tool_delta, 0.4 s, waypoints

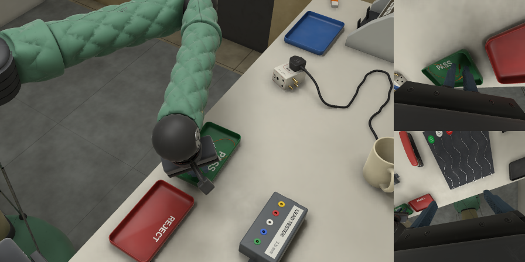R -216 519 156, 0 100 0, -68 0 -73, 110. L 1 789 581, 20 92 33, -94 27 -19, 17. Camera 820, 0 75 66, 100 0 0

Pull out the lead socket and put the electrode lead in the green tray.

L501499493500500500501
